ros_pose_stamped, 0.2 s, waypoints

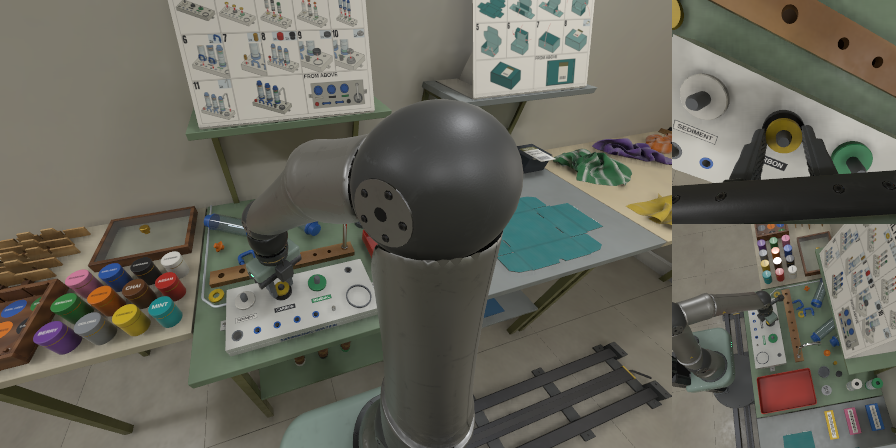R 385 160 61, 1 0 -100, 51 -86 0, 37. Base. Camera 12 127 603, 70 -20 -69, -28 -96 0
pose: {position: {x: 0.3847, y: 0.1596, z: 0.0613}, orientation: {x: -0.965, y: -0.264, z: -0.003, w: 0.001}}
gripper: {position: 0.0369}
base: {forward: 0.0000, left: 0.0000, turn_left: 0.000}

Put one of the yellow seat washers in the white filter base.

pose: {position: {x: 0.3847, y: 0.1596, z: 0.0563}, orientation: {x: -0.964, y: -0.265, z: 0.002, w: 0.003}}
gripper: {position: 0.0347}
base: {forward: 0.0001, left: -0.0004, turn_left: 0.000}
